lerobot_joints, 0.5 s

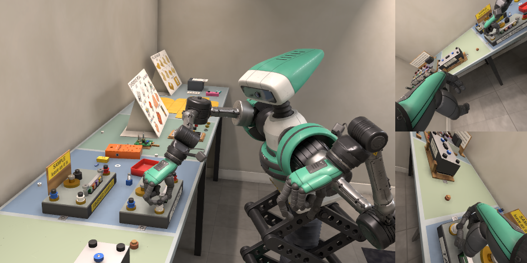R joints 115 -3 -91 76 65 -68 60, 569 202 66, 2 2 -100, 90 43 3, 4, tips 17 33 107, 18 59 108, 6 44 67, -10 41 60, -22 40 54. L joints -22 65 100 105 97 -114 -16, 291 550 225, 1 0 -100, -98 17 -1, 32, tips 15 -23 124, 24 -70 126, 6 -70 125, -10 -41 66, -21 -39 60. Torso joints 114. Base. Camera 673 1244 663, -19 -93 -33, -98 19 5
{"right_j1.pos": 115.4, "right_j2.pos": -2.8, "right_j3.pos": -90.8, "right_j4.pos": 76.1, "right_j5.pos": 65.3, "right_j6.pos": -68.3, "right_j7.pos": 60.0, "right_grip.pos": 4, "right_thumb_x.pos": 17.4, "right_thumb_y.pos": 32.8, "right_thumb_z.pos": 106.9, "right_index_x.pos": 18.5, "right_index_y.pos": 58.9, "right_index_z.pos": 107.9, "right_middle_x.pos": 6.2, "right_middle_y.pos": 44.3, "right_middle_z.pos": 66.9, "right_ring_x.pos": -10.1, "right_ring_y.pos": 41.5, "right_ring_z.pos": 59.9, "right_little_x.pos": -21.8, "right_little_y.pos": 40.4, "right_little_z.pos": 53.8, "left_j1.pos": -22.0, "left_j2.pos": 65.2, "left_j3.pos": 100.1, "left_j4.pos": 104.6, "left_j5.pos": 96.7, "left_j6.pos": -113.7, "left_j7.pos": -15.9, "left_grip.pos": 33, "left_thumb_x.pos": 15.3, "left_thumb_y.pos": -23.1, "left_thumb_z.pos": 124.3, "left_index_x.pos": 23.7, "left_index_y.pos": -70.4, "left_index_z.pos": 125.8, "left_middle_x.pos": 6.4, "left_middle_y.pos": -70.0, "left_middle_z.pos": 125.4, "left_ring_x.pos": -9.6, "left_ring_y.pos": -40.5, "left_ring_z.pos": 65.9, "left_little_x.pos": -21.3, "left_little_y.pos": -38.9, "left_little_z.pos": 59.9, "t1.pos": 114.3, "forward.pos": 0.0, "left.pos": 0.0, "turn_left.pos": 0.0}

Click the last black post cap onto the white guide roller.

{"right_j1.pos": 115.3, "right_j2.pos": -2.6, "right_j3.pos": -90.9, "right_j4.pos": 76.5, "right_j5.pos": 65.0, "right_j6.pos": -68.2, "right_j7.pos": 60.3, "right_grip.pos": 5, "right_thumb_x.pos": 17.3, "right_thumb_y.pos": 31.3, "right_thumb_z.pos": 106.9, "right_index_x.pos": 18.4, "right_index_y.pos": 60.0, "right_index_z.pos": 108.0, "right_middle_x.pos": 6.2, "right_middle_y.pos": 44.3, "right_middle_z.pos": 66.3, "right_ring_x.pos": -10.2, "right_ring_y.pos": 41.5, "right_ring_z.pos": 60.0, "right_little_x.pos": -21.7, "right_little_y.pos": 40.3, "right_little_z.pos": 53.8, "left_j1.pos": -22.0, "left_j2.pos": 65.2, "left_j3.pos": 100.2, "left_j4.pos": 104.6, "left_j5.pos": 96.7, "left_j6.pos": -113.7, "left_j7.pos": -15.9, "left_grip.pos": 33, "left_thumb_x.pos": 14.8, "left_thumb_y.pos": -22.9, "left_thumb_z.pos": 124.3, "left_index_x.pos": 23.7, "left_index_y.pos": -70.3, "left_index_z.pos": 125.7, "left_middle_x.pos": 6.4, "left_middle_y.pos": -69.8, "left_middle_z.pos": 125.5, "left_ring_x.pos": -9.6, "left_ring_y.pos": -40.6, "left_ring_z.pos": 66.0, "left_little_x.pos": -20.8, "left_little_y.pos": -38.8, "left_little_z.pos": 59.1, "t1.pos": 114.3, "forward.pos": -0.1, "left.pos": -0.1, "turn_left.pos": 0.0}
